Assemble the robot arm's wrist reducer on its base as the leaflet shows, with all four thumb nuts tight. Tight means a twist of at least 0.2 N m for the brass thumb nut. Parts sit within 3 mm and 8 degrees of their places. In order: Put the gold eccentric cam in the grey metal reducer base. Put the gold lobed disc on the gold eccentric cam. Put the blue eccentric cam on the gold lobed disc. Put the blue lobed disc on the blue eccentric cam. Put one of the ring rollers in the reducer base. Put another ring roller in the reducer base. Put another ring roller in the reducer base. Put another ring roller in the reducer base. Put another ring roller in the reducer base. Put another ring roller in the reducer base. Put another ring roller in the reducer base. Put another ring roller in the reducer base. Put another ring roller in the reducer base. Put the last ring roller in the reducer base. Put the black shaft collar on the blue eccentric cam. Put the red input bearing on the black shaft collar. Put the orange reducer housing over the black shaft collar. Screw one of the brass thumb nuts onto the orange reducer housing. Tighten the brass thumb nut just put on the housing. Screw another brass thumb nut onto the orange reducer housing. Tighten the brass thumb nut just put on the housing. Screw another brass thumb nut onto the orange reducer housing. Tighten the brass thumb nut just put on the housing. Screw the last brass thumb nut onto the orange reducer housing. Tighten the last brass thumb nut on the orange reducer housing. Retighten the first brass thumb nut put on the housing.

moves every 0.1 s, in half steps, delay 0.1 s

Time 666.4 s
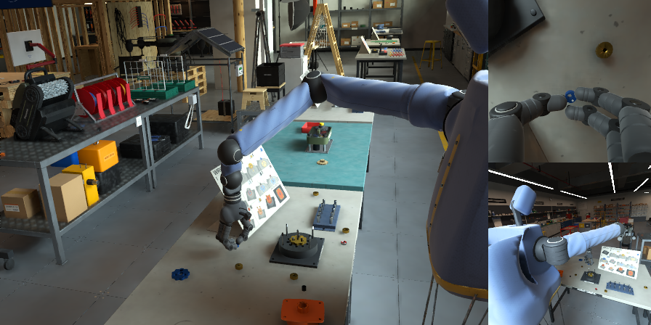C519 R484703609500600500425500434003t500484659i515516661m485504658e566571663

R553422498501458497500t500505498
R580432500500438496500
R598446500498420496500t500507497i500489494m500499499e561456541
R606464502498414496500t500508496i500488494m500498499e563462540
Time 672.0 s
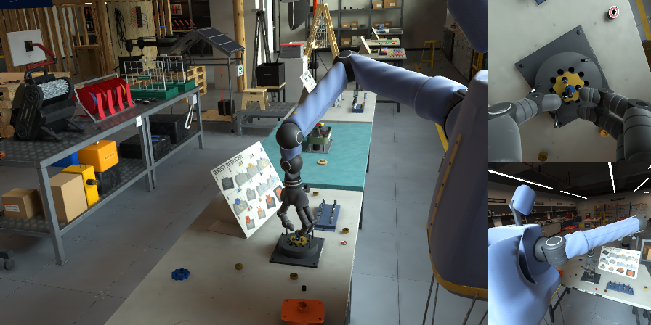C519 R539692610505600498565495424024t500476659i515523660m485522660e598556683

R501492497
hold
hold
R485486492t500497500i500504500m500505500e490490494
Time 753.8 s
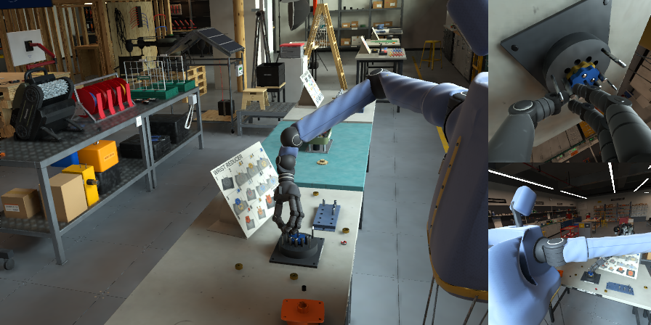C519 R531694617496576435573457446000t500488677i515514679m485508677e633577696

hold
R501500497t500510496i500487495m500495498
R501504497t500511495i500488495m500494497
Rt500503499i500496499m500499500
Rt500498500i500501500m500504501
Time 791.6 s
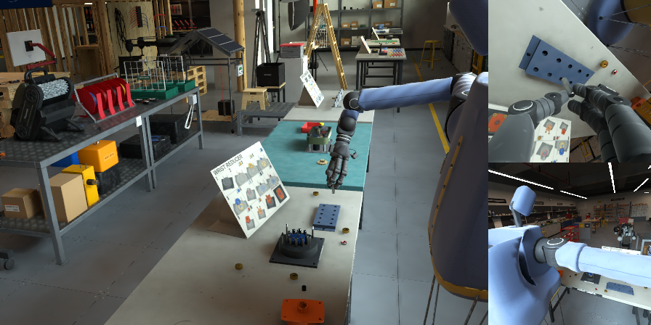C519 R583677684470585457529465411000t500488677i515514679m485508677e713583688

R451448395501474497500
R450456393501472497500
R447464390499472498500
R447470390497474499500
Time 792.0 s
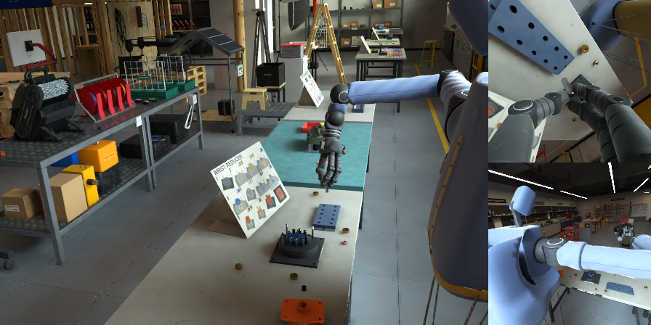C519 R572667662481586454545466418000t500488677i515514679m485508677e700581693

R448478388497472499500
R447486386496472497500e393484518
R446498388496474497500e389482516
R446508388496474500500
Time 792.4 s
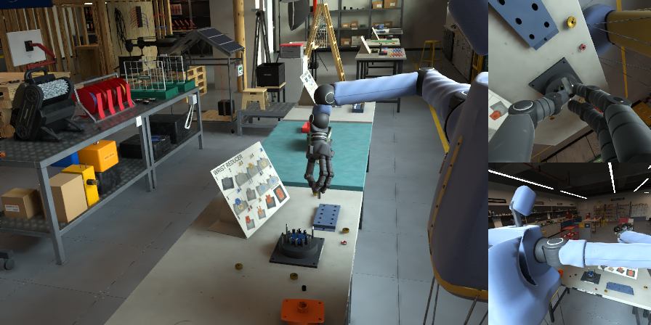C519 R561663639492586449560464429000t500488677i515514679m485508677e678578697

R450530393496474500500
R454548400496476500500
R466568423496482502500
R476578447496488502500
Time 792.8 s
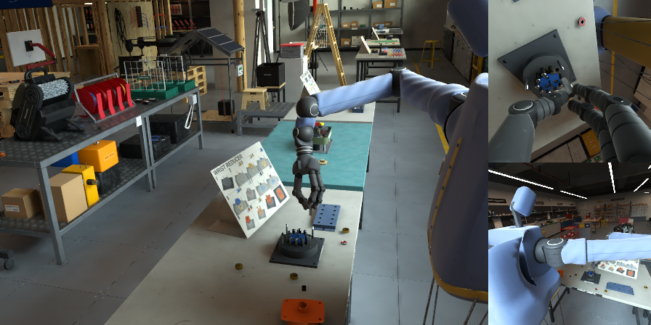C519 R550671617502585447572462442000t500488677i515514679m485508677e653577698

R490570471e463520498
R498556487
R501530497
R502510499
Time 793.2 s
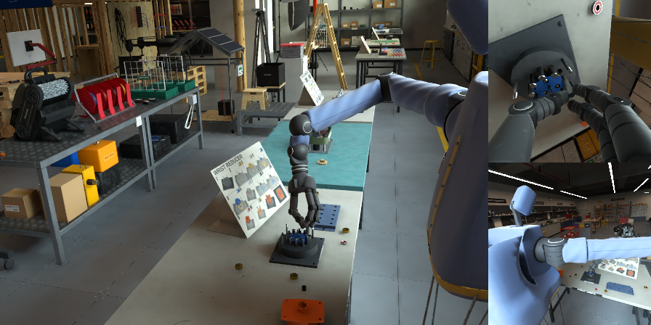C519 R547685611504584446574461446000t500488677i515514679m485508677e642581697

R502498499501500502500
hold
hold
R503500501t500504499i500492497
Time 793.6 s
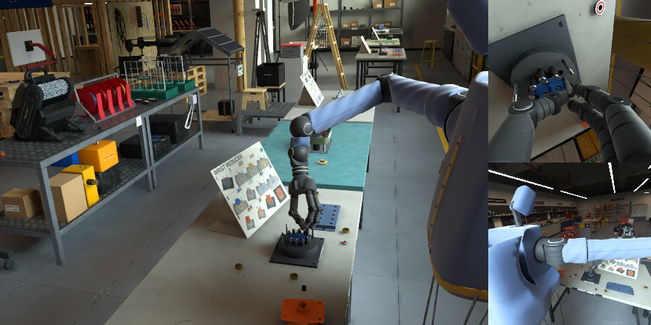C519 R547686611504584446575462446000t500488677i515514679m485508677e642582697

R505504502501502502500
R505508502
R502510499
R499512498
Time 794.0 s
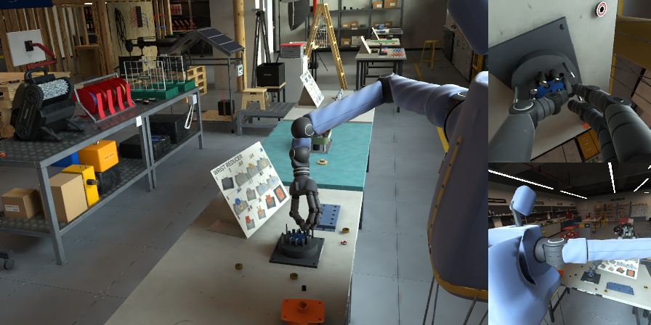C519 R548687612503584446574462445001t500488677i515514679m485508677e643582698

R501514497
R501512497
R501508497
R500504496
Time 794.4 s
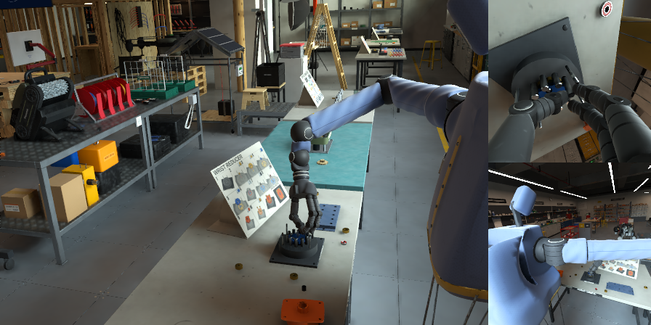C519 R548691612503584446574462445001t500488677i515514679m485508677e642583697

R500502496
R500502496
R500502496
R501502497
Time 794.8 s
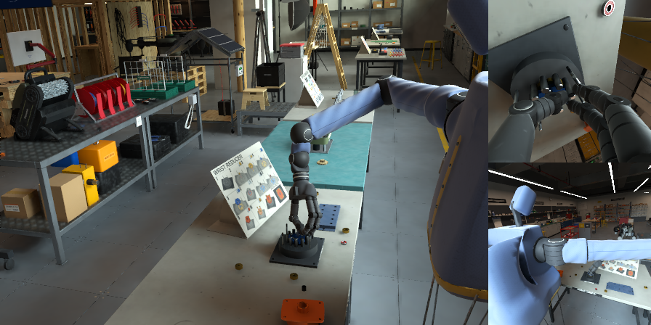C519 R548692612503584446574462445001t500488677i515514679m485508677e642584697

R502502499
hold
hold
Rt500502499i500496499
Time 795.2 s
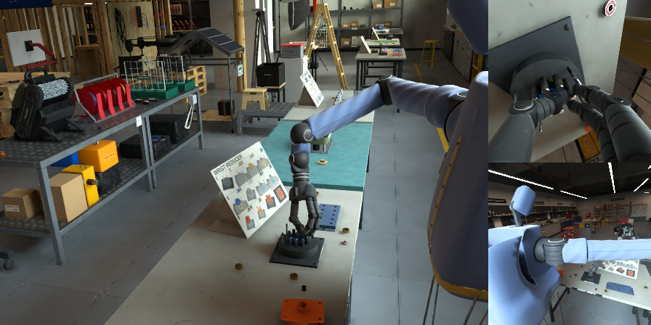C519 R548693612502584446575462445000t500488677i515514679m485508677e642584697

Rt500499500i500499500
Rt500498500i500501500m500502500
Rt500497500i500502499m500503500
R503500496t500495500i500503499m500505500
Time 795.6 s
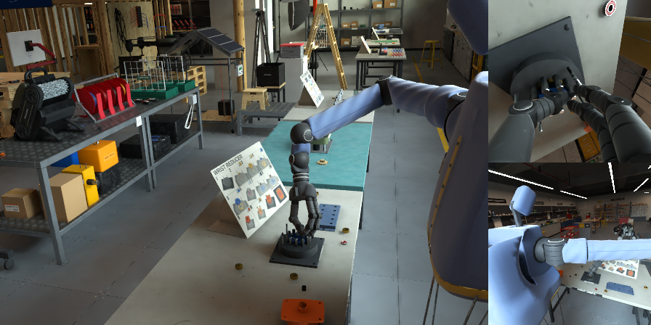C519 R548693612502584446575462445002t500488677i515516680m485508677e642584697

Rt500492500i500504499m500507500
Rt500492501m500506501
Rt500492501i500500499
R502496499t500492502i500498500m500502501
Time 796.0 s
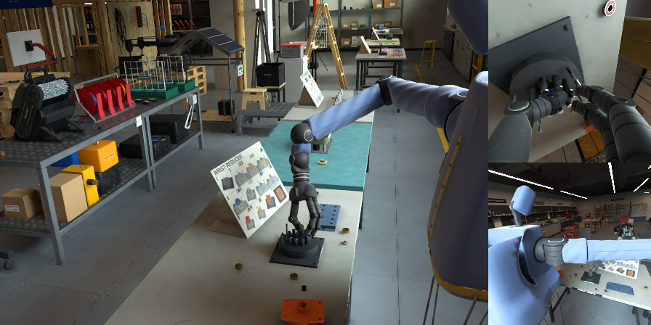C519 R548693612503584446574462445010t500485675i515519679m485515677e642584697

R500492500
R501486497t500493502m500501500
R501476497
R501470497t500501500
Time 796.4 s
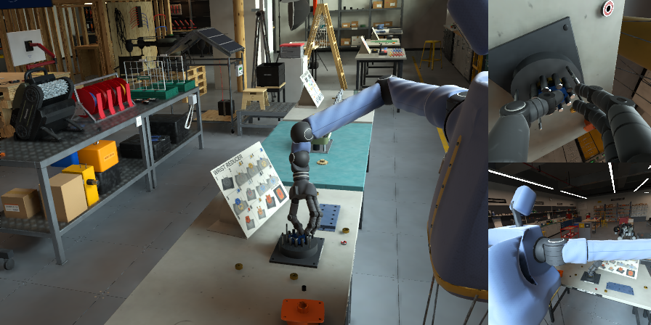C519 R548692612502584446574462445016t500478677i515517679m485516678e642584697

R503470496t500504499
R503466496
R501456497t500503500
R501454497
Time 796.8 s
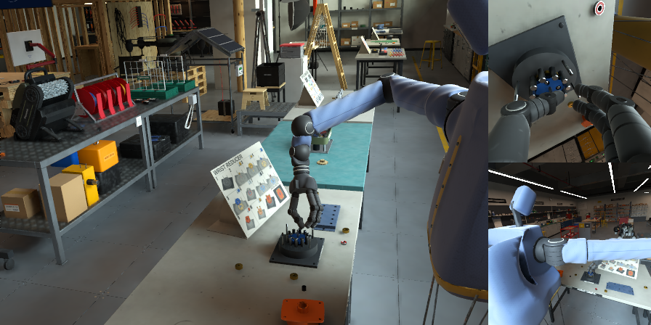C519 R548684612502584446574462445014t500480676i515517679m485517678e644582698

R501458497e505482502
R501468497
R501478497
R503488496
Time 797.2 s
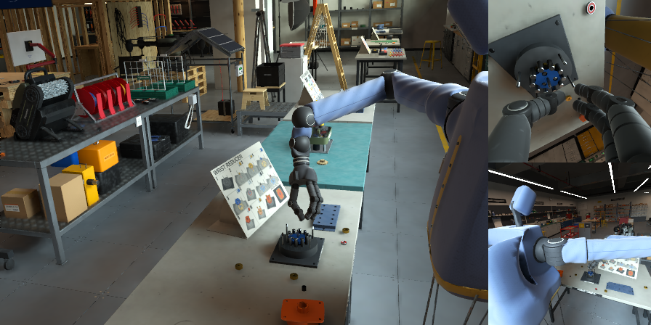C519 R548677612502584446574463445013t500481677i515517679m485517678e645579698

R501492497
hold
hold
hold
Rt500496502i500503501m500504502
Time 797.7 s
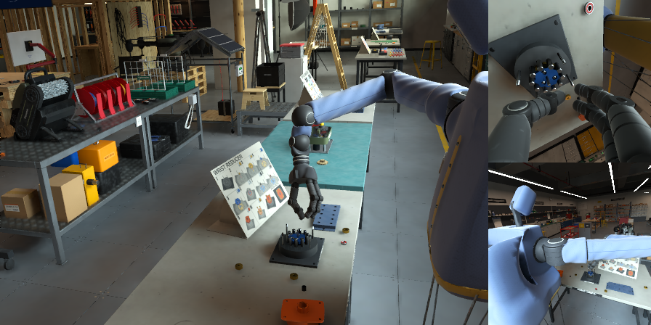C519 R548676612503584446574462445013t500481677i515517679m485517678e645578698

Rt500479506i500521505m500522506
Rt500452506i500541505m500545506
Rt500442501i500560500m500556502
Rt500449494i500554495m500548496
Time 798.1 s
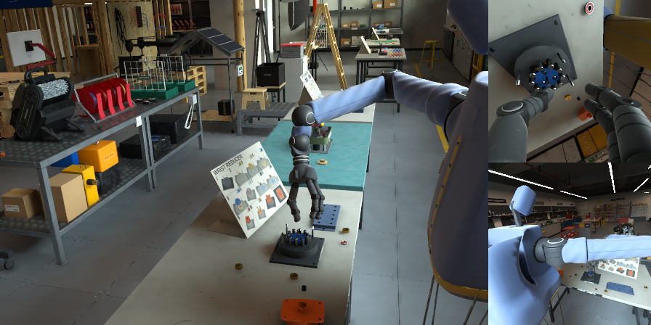C519 R548676612503584446574462445053t500461683i515536683m485537684e645578698

Ri500536494m500534493
Rt500484495
Ri500505498
hold
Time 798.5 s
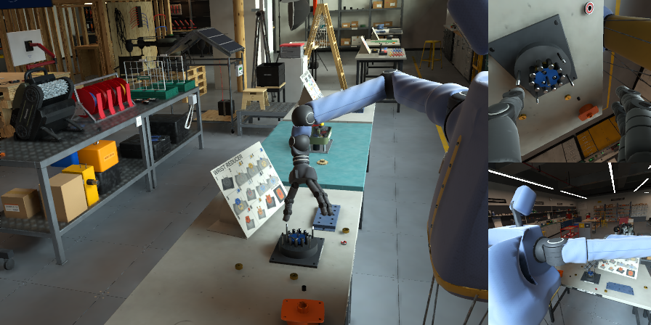C519 R548676612503584446574462445152t500410677i515589679m485587679e645578698

R501496497t500509500i500492500m500493500
R500490496t500513500i500488500m500489500
R501486493m500489499
R500484491t500509499i500490499m500490499
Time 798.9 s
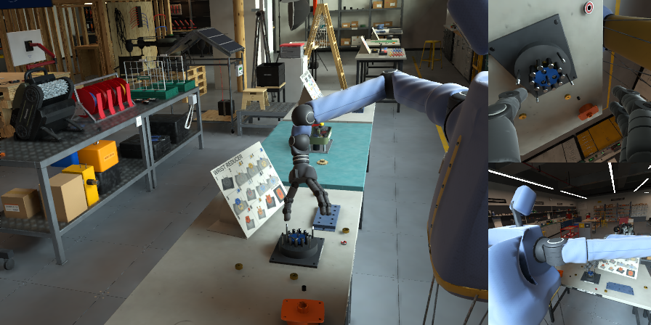C519 R548675612503584446574462445140t500418677i515580679m485581679e645578698

R501484488503498501500t500507499i500490499m500490499
R499486485t500507500i500489500m500488500
R499488480504498500500t500506500i500489500m500488500
R499490476507498501500t500507500i500488500m500487500
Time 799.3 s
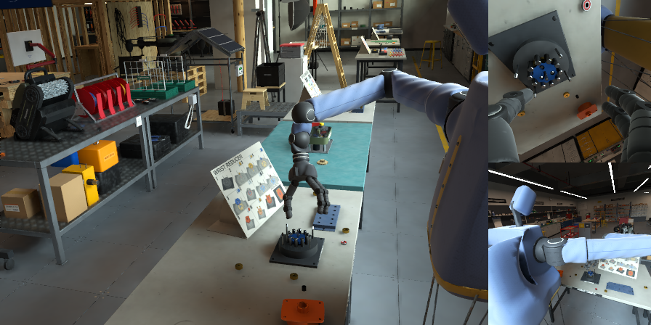C519 R547672610503585447575463445119t500427677i515568678m485568678e644577698

R497490472507498501500t500508500i500489500m500488500
R498492470507498501500t500508500i500488500m500488500
R499494467508498503500t500508500i500488500m500488499
R497496463508496503500t500509500i500488497m500488494
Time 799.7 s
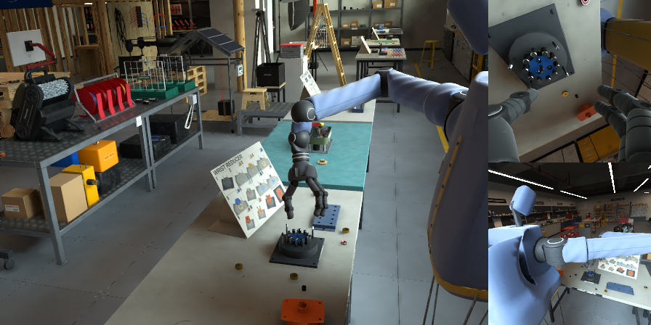C519 R547671604503588452576467444095t500436677i515554678m485553678e639576697

R494498462508496503500t500509500i500488491m500488489
R494500461510496502500t500510500i500487484m500487484e459488494
R496502462510498502500t500509500i500489485m500489488
R495502460510498502500t500512493i500490491m500490493
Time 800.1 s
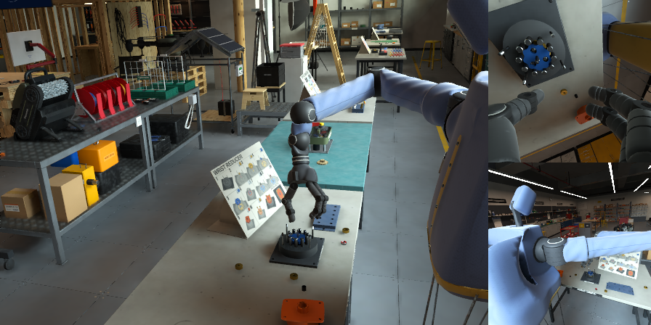C519 R545672597503591458578472444067t500447677i515537666m485536664e631575696

R498504461510496502500t500512488i500490497m500490498
R496504462510496502500t500512484i500490499m500489499
R495506460510496502500t500512488i500494500m500495500
R495506460510496502500t500509493i500494500m500495500
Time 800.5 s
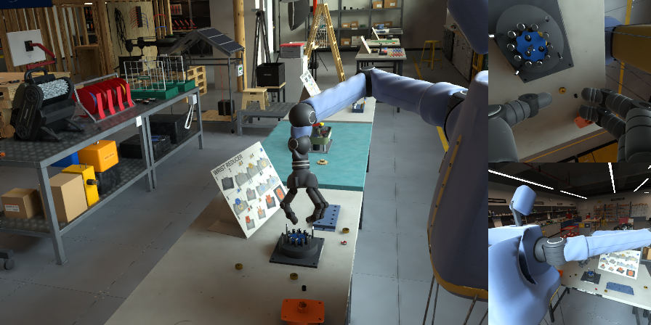C519 R544673589503593464580476444039t500463663i515525660m485524660e620574693

R495508460510498502500t500507498i500496500
R496508462510498502500t500505500
R497508463510496502500t500505500e453496483
R496510462510496502500t500507500e450494481
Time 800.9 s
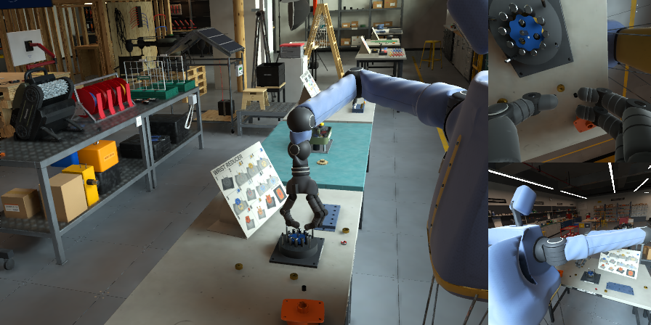C519 R543675581502596471581481445027t500472659i515521660m485520660e608574689

R496510462510496502500e449500479
R496510462510496502500t500501500i500499500m500499500e448502477
R496514462510498502500t500502499i500497499m500497499e446502473
R496514462508498503500t500500499i500499499m500499499e449502470
